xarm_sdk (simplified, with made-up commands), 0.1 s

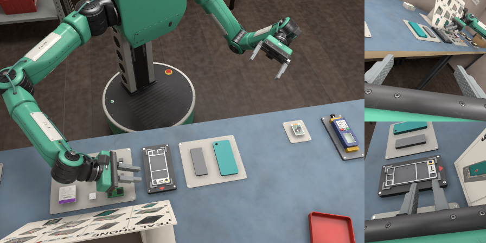R 688 -443 879, 37 75 -55, 89 -45 0, 25. L 615 175 914, 36 -92 -19, -85 -40 34, 110. Base. Camera 1087 -582 1755, -45 35 -82, 60 80 2
right.set_servo_cartesian([687.6, -443.1, 878.7, -179.6, -56.7, 63.2])
right.set_gripper_position(193)
left.set_servo_cartesian([615.1, 175.2, 914.3, 119.4, -67.3, -6.3])
left.set_gripper_position(850)
base.move(0.0, 0.0, 0.0)

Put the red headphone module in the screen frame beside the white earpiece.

right.set_servo_cartesian([659.9, -479.0, 878.4, -179.7, -56.6, 63.3])
left.set_servo_cartesian([615.4, 175.4, 914.1, 119.3, -67.4, -6.1])
base.move(0.0, 0.1, 0.0)
